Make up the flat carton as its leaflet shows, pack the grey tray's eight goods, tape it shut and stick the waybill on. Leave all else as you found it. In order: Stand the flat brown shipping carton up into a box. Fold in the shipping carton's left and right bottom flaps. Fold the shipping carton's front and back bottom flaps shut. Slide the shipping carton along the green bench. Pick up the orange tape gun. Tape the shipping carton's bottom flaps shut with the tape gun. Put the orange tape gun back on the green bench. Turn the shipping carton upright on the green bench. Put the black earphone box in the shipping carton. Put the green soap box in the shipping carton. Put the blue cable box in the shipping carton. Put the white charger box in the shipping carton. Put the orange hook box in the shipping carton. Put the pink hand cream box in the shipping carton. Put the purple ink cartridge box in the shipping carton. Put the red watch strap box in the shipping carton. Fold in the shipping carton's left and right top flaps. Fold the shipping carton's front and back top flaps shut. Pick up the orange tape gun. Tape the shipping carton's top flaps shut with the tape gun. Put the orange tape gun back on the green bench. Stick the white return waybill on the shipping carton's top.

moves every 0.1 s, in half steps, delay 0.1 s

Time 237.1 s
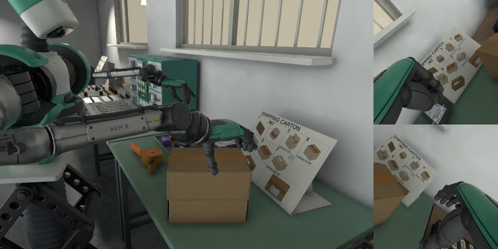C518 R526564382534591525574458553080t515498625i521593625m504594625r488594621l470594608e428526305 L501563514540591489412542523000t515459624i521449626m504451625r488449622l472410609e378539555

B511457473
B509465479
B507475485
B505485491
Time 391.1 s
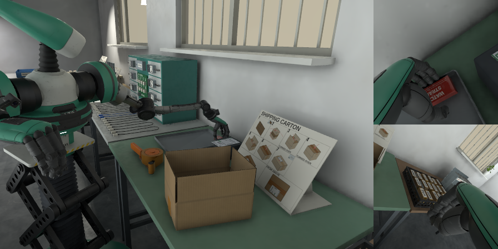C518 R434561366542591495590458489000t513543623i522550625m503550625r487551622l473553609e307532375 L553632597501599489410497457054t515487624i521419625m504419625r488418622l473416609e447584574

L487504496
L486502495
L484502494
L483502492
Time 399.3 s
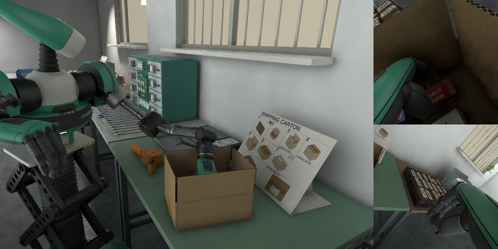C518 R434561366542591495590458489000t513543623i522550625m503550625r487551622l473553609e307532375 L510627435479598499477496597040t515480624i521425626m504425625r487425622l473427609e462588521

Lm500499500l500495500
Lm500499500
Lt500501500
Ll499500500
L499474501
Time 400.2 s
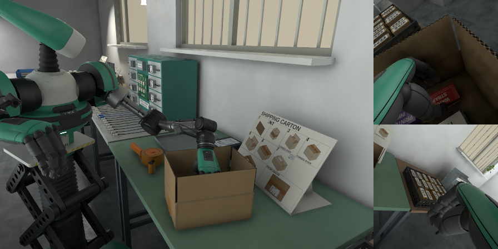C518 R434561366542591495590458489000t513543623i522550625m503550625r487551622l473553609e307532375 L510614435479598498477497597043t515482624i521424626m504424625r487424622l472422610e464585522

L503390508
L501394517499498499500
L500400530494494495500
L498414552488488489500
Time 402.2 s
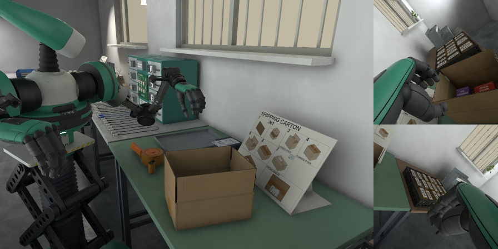C518 R434561366542591495590458489000t513543623i522550625m503550625r487551622l473553609e307532375 L504563482523590464451543576043t515482624i521424626m504424625r487424622l472422610e449590566

R499454501499500499500e499476499 L499454501e497440519
R499446501e501476496 L499446501e498432520
R499450501e504478496 L499448501e498436517
R500458500e504478496 L501456499e496442516
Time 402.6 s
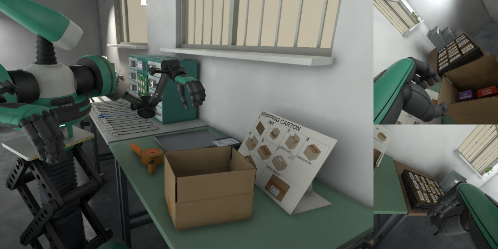C518 R434552367542590494590457489000t513543623i522550625m503550625r487551622l473553609e307527375 L504554482523590464451543576043t515482624i521424626m504424625r487424622l472422610e449578570

R501466499e504478496 L503466497e492446515
R503478497e503476497 L501478499e487454515
Re503486497 L500492500e489474512
R500502500501500501500 L500502500e497492506
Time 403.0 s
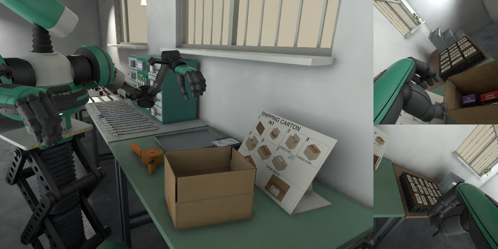C518 R434544366542590495590457489000t513543623i522550625m503550625r487551622l473553609e308523374 L504546482523591464451542576043t515482624i521424626m504424625r487424622l472422610e448566573

hold
hold
hold
B500499501
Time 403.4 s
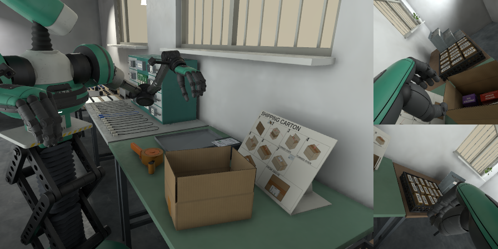C518 R434545366542591495590458489000t513543623i522550625m503550625r487551622l473553609e308523374 L505547482523591464451542576043t515482624i521424626m504424625r487424622l472422610e447565573

B502496508
B504491518
B507485530
B510479541
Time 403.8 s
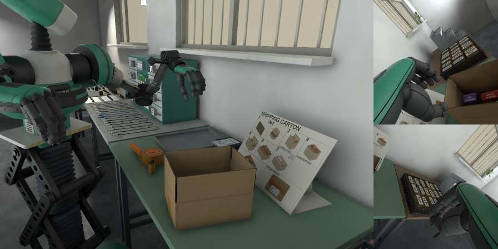C518 R437544367542591496590458491000t513543623i522550625m503550625r487551622l473553609e311523370 L504546484524590465449543575043t515482624i521424626m504424625r487424622l472422610e445565574

B513473551
B516469559
B518466566
B519464572
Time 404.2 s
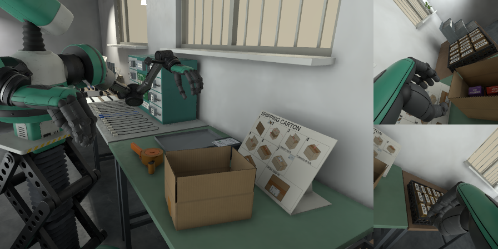C518 R453544366542591502591458505000t513543623i522550625m503550625r487551622l473553609e328523351 L502546492529590469439543567043t515482624i521424626m504424625r487424622l472422610e430565572

R503500501 B520462577
B521460579
B521460579
B521461577
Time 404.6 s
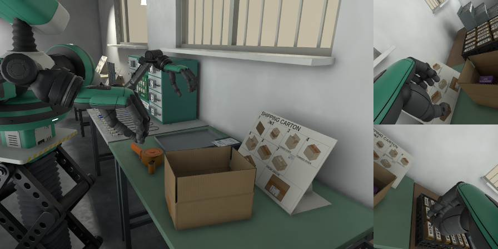C518 R478544370540591512587458525000t513543623i522550625m503550625r487551622l473553609e359523328 L498546504535590476425543551043t515482624i521424626m504424625r487424622l472422610e410565566

B520463574
B518465569
B516468562
B514472553
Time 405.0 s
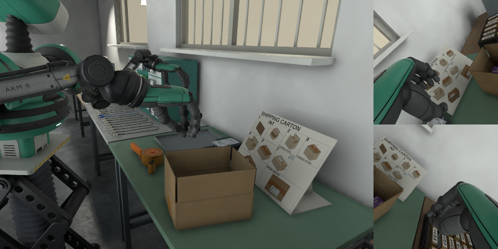C518 R501544379537591521580458544000t513543623i522550625m503550625r487551622l473553609e395523312 L491546514540591485416543533043t515482624i521424626m504424625r487424622l472422610e391565555

B511478544
B508483533
B505488522
B503494510
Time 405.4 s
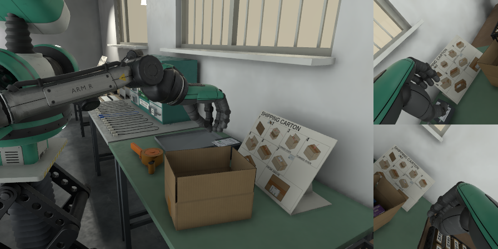C518 R514545387533591525573458554000t513543623i522550625m503550625r487551622l473553609e418523306 L486546519541591490412542522043t515482624i521424626m504424625r487424622l472422610e381565547

hold
hold
hold
hold
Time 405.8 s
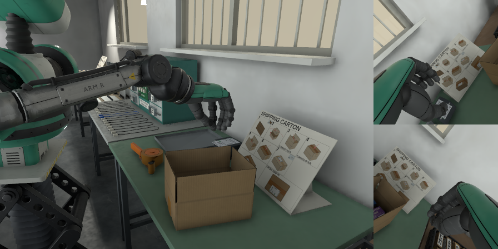C518 R516544389533591526572458555000t513543623i522550625m503550625r487551622l473553609e421523306 L485546520542590491412543520043t515482624i521424626m504424625r487424622l472422610e380565545

hold
E496500
E479502
E452506
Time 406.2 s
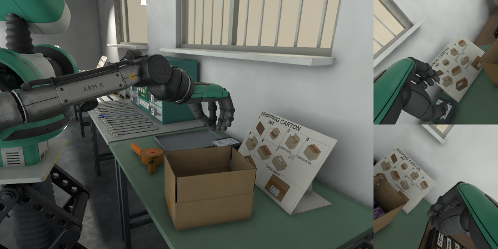C518 R516544388533591526572458555000t513543623i522550625m503550625r487551622l473553609e421523306 L485546520542590491412543520043t515482624i521424626m504424625r487424622l472422610e380565545

E420511
E391516
E366519
E350521
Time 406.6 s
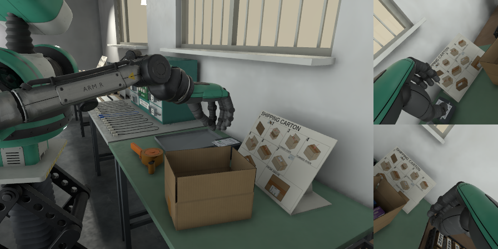C518 R516544389533591526572458555000t513543623i522550625m503550625r487551622l473553609e421523306 L485546520542590491412543520043t515482624i521424626m504424625r487424622l472422610e380565546

E343522
E346522
E358520
E378517
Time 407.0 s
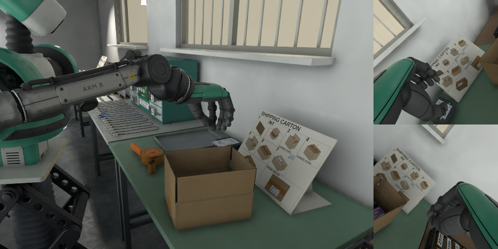C518 R516544388533591526572458555000t513543623i522550625m503550625r487551622l473553609e421523306 L485546520542590491412543520043t515482624i521424626m504424625r487424622l472422610e380565546

E407513
E441508
hold
hold
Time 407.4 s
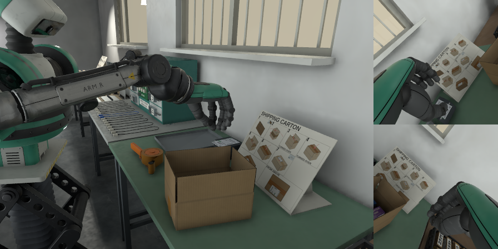C518 R516544388533591526572458555000t513543623i522550625m503550625r487551622l473553609e421523306 L485546520542590491412543520043t515482624i521424626m504424625r487424622l472422610e380565546

hold
hold
hold
hold
R516518531498504506500 L513520463500496504500t500499500i500502500m500501500r500501500
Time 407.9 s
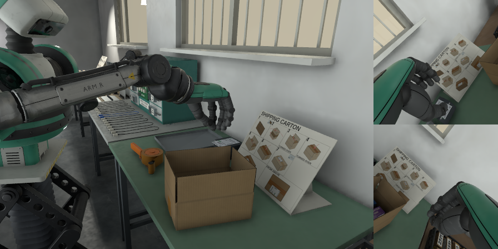C518 R516544388533591526572458555000t513543623i522550625m503550625r487551622l473553609e421523306 L485546520542590491412543520043t515482624i521424626m504424625r487424622l472422610e380565546

R531538565495510510500t500496501i501504502m500504501r500506501l499505501 L528540424501492508500t500495500i500506500m500505500r500505500l500504500
R542546578493512511500t500481502i501518503m500518502r499519502l498516503 L537548409501492508500
R542544578493512511500t500467502i502530502m498534501r499529501l498528502e592580575 L535546408502490506500t500496500i500506500m500505500r500505500l500504500e558524472
R538542579493512510500t501468500i500534499m501528499r501529499l499528499e580554576 L527544406502488506500t500496500i500506500m500505500r500505500l500504500
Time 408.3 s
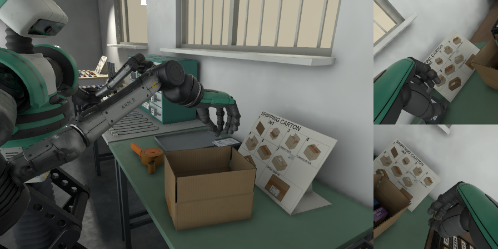C518 R522552400528594521579465551015t513531625i523561628m503562627r487564624l471565612e436541314 L491555505537593494409538516034t515478624i521430626m504428625r487428622l472426610e386566544

R534540579493514510500i498521498m501515498l502518497 L521542405502488504500t500496500i500506500m500505500r500505500l500505500
R534542577493514510500i497510498m501509499r501511498l502511497 L516540403504486502500t500496500i500506500m500505500r500505500l500505500
R536544575493514510500l502505498 L512540401504484502500t500496500i500506500m500505500r500505500l500505500
R538544575493512510500t501499500 L506540400502482500500t500496500i500506500m500505500r500506500l500506500
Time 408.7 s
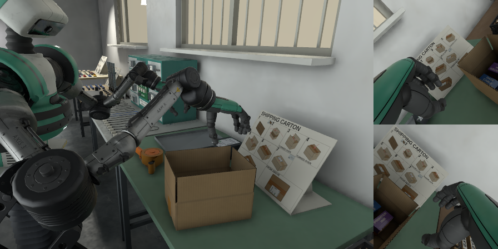C518 R530562417521597514586475545067t514505624i521588626m503587626r488589622l472590609e452551331 L495564485534594499406534507022t515473624i521437626m504435625r487435622l472431610e400573535

R540544577493512510500t501499500 L496540399502482496500t500496500i500506500m500505500r500506500l500506500
R538544577495514510500 L484538400503482492500t500496500i500506500m500505500r500506500l500506500
R536542575495514510500 L473536404503480490500t500495500i500507500m500505500r500506500l500506500
R538542575493512508500 L465536407503480488500t500495500i500506499m500505500r500506500l500506500
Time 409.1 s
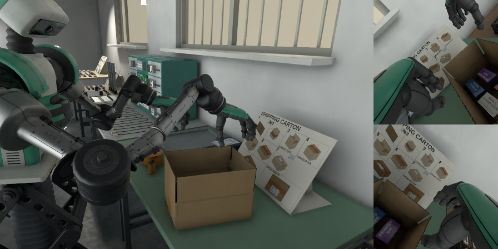C518 R538572433514599508592484537069t515504624i521589626m503589626r488590621l473588609e462555351 L494573463537593505407537494011t515469624i521445626m504441625r487442622l472439610e409580520

R538542573493512508500 L461538407501482486500t500495500m500505500r500506500l500506500
R538544573495514510500 L459538409501484486500t500495500m500505500l500505500
R537548569495514508500 L457540412501484486500t500495500m500505500
R528556552496510506500 L456546416499484486500t500495500m500503500e495520437
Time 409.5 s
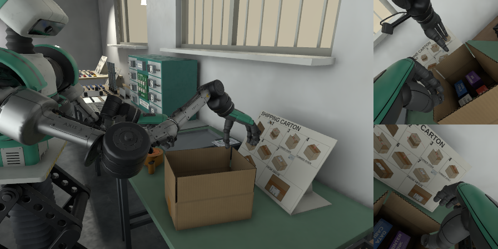C518 R545582448506600503596494529069t515504624i521589626m503589626r488590621l473588609e467553372 L485581444545588512413547483000t515463625i521450625m504447626r487449622l472446610e410587505

R516566531 L460556423499486488500t500497499m500501499e490516447
R501574512500502500500 L476576450501492492500t501488496i499506498m500503498e480516472
R486574501500502500500 L499590482t503475488i498514494m500507496e476512500
R464558493500502502500 L532576504498500504500t504471486i498517493m501508497e489504511
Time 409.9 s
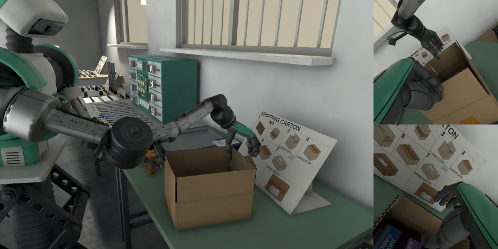C518 R547596454503600501597497526069t515504624i521589626m503589626r488590621l473588609e467554383 L479595430551585516419553476000t515458624i521449625m504451624r487449622l472447610e408591494

R449534490500500504500 L553546514495500508500t503481492i499513495m501504498e506496506
R461518489 L539522511t502492496i501508497m500501499
Lt500501500i501503499m499498501
Rl499503499 Li501502499
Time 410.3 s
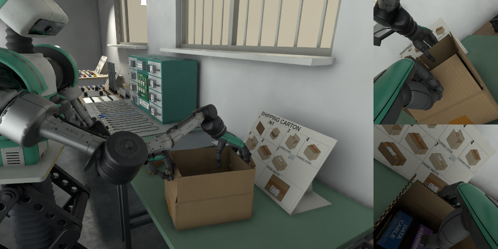C518 R539602452502600501597498526069t515504624i521589626m503589626r488590621l474589609e464561377 L486604432548587514417550475000t515457623i521449626m504453623r487449622l472447610e407591495

Rl498503499 Lt500499499
Rl498504499e504492496 L504502504500500502500
Re511480491
Re515470485
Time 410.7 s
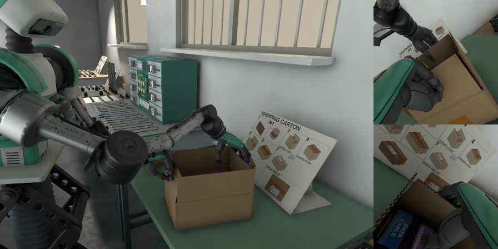C518 R539603452502600500597499526070t515504624i521589626m503589626r488590621l473592608e464560377 L486604432548587514417550475000t515459623i522449625m504453624r487449622l472447610e407591495

Rm501500499e517464485 L502500502
R500500498l499500500e515462487
Re513462487
R500500498l499499500
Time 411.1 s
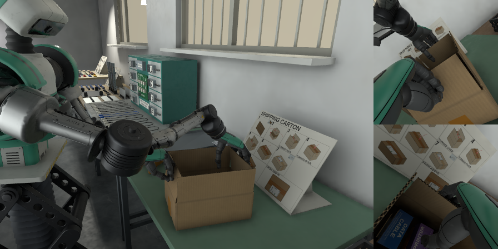C518 R539603452502600500597498526070t515504624i521590626m504590625r488590621l472593608e468553374 L486604432547587514417550474000t515459623i522449625m504453624r487449622l472447610e407591495

hold
hold
hold
R480508494500502504500l499502499 L527506508497500508500
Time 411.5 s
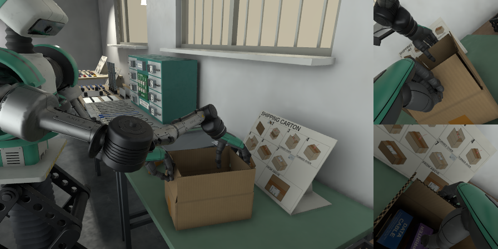C518 R539603452502600500597498526070t515504624i521589626m504590625r488590621l472590609e469550373 L486604432547587514417550475000t515459623i522449625m504453624r487449622l472447610e407591495

R459516491497502508500 L551512514497500514500i499502500m500498501
R453528488497500510500 L557520514495502518500
R457540489497500512500i500497500m500497501e495512482 L555530514494502520500t500496499
R464552493497500514500i500496500r500499500l500503499e495512492 L547538514494500520500
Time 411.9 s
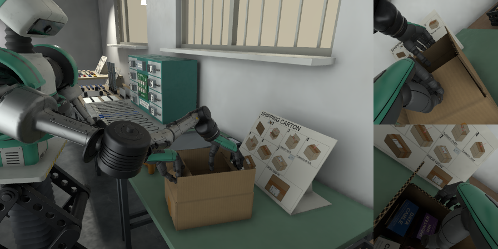C518 R532605450498600499597502526072t515504624i521592625m504592625r488591621l473589609e468552370 L495608434538592511412540474000t513462624i521454624m504452625r487449622l472447610e410590494

R476554494497500514500i500496500m499496501 L539542513494500520500
R486532497497500512500 L527522510495500516500t502489496i500504498m500501499
R492504499497500508500i500501500 L514492505497500510500t503475489i499513494m501506497
R494466500i500501500m500495500 L500448504t506464479i498520489m501510494e518488503
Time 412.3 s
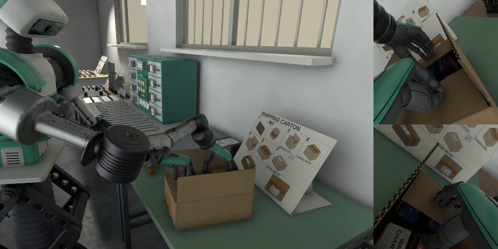C518 R527612449491600498596509525070t515504624i521588625m503591625r488590621l473591609e467554369 L501613436526596508408527472000t514458623i521450625m504451625r487449622l472447610e413589492

R496438498m501495500 L489414507t505467480i497518490e519486508
R498428498 L483400517500504498500t506468480i496519490e517486517
R498432498 L482402525500512496500i498519490m502511494
R500446494m500499500 L489424543501522492500
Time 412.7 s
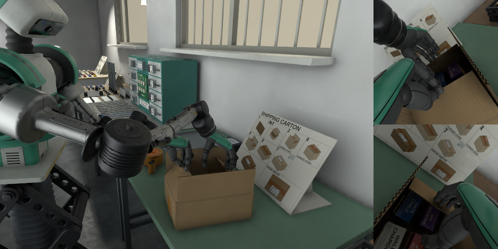C518 R526600449490599497596510525069t515504624i521589625m504587625r488590621l473591609e468550368 L499595438527596507407528474000t512452621i521452624m503450625r487449622l472447610e417586494

R503460492m500502500 L495446560499530490500
R505474488m500503500 L499468566499534490500i498520489
R503480488 L503478564499536490500t508469481
R501484488 L505484563499536490500t506475486i499516492m501509495e457476593
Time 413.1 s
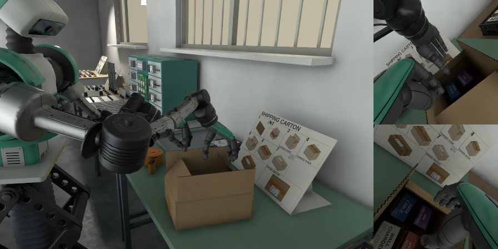C518 R527592447490599497596511525069t515504624i521589625m504589625r488590621l473591609e469547366 L498585450534594500406534495000t512452621i521452624m504450625r487449622l472447610e413584509

R499488486 L507486561497534490500t504483491i499511495m500507497e457468591
R495494484500500496500 L514486557497534490500t503491495i501506498m500505498
R489500481500500494500 L522486556499536490500t502499499i500502500m500502500
R484508479502502494500 L528486552499536488500t500507501i499497501m501500500
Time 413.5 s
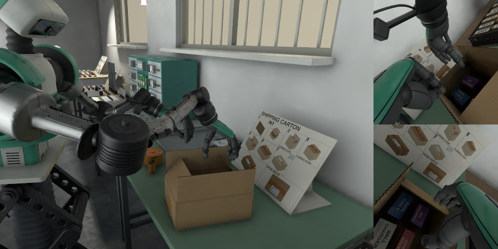C518 R527590444492600497596509525070t515504624i521589625m504589625r488590621l473591609e469546363 L501582462540591489411541519000t513452621i524453625m503449625r487449622l472447610e404578527

R478514476503502492500 L534486551497534488500t500505501i499498501
R476516474503502490500 L538488549497534490500
R476516474503502490500 L537486545497532490500m499500500
R485510485 L524490530498520494500
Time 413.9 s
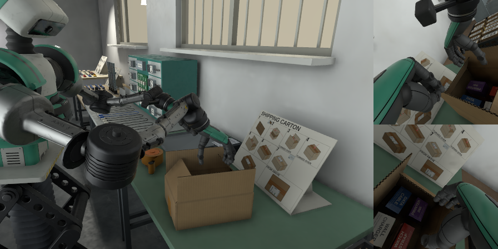C518 R522593438498600500597502524070t515504624i521589625m504589625r488590621l473591609e466548355 L508579473543588477422548541000t513455621i523450626m504449626r487449622l472447610e401567539

hold
R500498500
Lm501501500
hold
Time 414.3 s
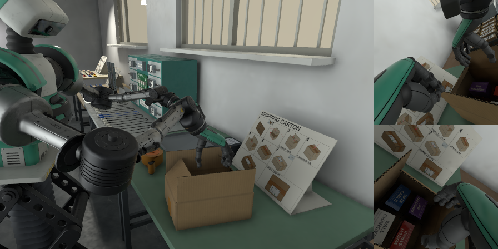C518 R521594437500600500597500524070t515504624i521589625m504589625r488590621l473591609e465549352 L510578475543587475426550545000t513456621i523450626m503449626r487449622l472447610e401563542

hold
Rt500499500i500503500
Rt500489500i500513497m500507499r500503500
Rt498476495i500526491m500517496r500514497l499508497
Rt498468487i500533484m500528490r500528491l498520489
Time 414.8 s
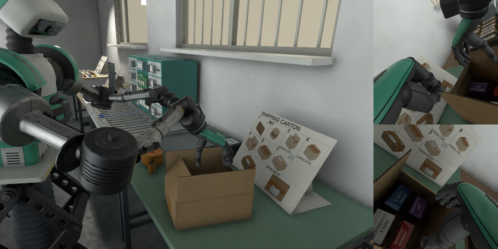C518 R521593437500600500597500524084t515497624i521598624m504594625r488592621l473591608e465549352 L510578475543587475426550545000t513456621i523450626m504449626r487449622l472447610e401563542

Rt500473485i500523488m500533485r500531487l497527482
Rt501483487i500515491r500521490l498523481 Lm500501499
Rt502493493m500512493r500513492
Rt501497496i500503497m500503497r500507495
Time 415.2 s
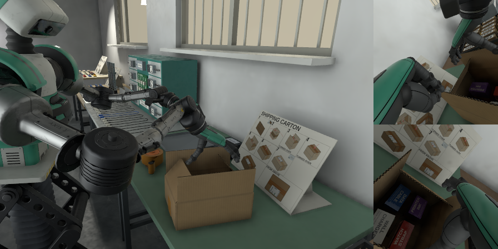C518 R521593437500600500597500524096t514465608i521628609m504629610r487625609l470619591e465549352 L510578475543587475426550545000t513456621i523450626m503450626r487449622l472447610e401563542

Rl499504496
R500520500 L500514500
R500556500l499504495e494514500 L502542500
R500576500l499503496 L500556500i499501500
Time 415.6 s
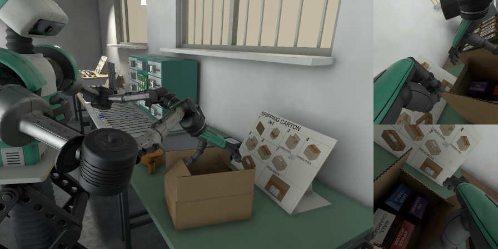C518 R521597437500600500597500524096t515463606i521630607m504630608r487631605l470622587e464550352 L510580475543587475426550545000t513456621i523450626m503450625r487449622l472447610e401563542

R500570500 L500546500
R500562500 L500534500
R498558498 L500528500
R498554498t500501501 L500526500
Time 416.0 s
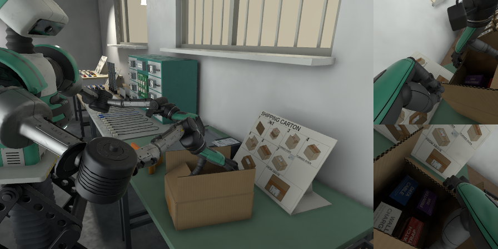C518 R521611437500600500597500524096t515463606i521630606m504631608r487631604l470623586e463555353 L510590475543587475426550545000t513457621i522451625m503450625r487449622l472447610e400566540

R500550498i500500501 L500526498
R500548498500500500500 L500524496
R498546498i500499501m500498502 L502522494
R498538498e498506504 L504516496
